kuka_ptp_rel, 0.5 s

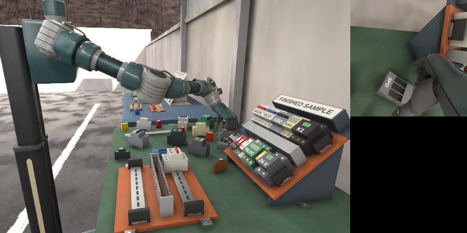R joints 62 26 -68 60 26 -86 92, 694 -234 69, -1 0 -100, 52 -85 0, 68, tips 15 -10 124, 15 103 124, 6 43 74, -10 41 66, -21 39 60. Torso joints 803. Base. Camera 153 -981 390, 35 90 -27, 93 -37 0

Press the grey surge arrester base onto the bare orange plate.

PTP_REL {A1 -1.91, A2 -1.66, A3 -0.11, A4 -4.16, A5 -1.51, A6 4.24, A7 0.76}
GRIP(50.4)
SET_thumb({thumb_x 0.0, thumb_y 12.7, thumb_z 0.2})
SET_index({index_x 0.0, index_y -14.0, index_z 0.7})
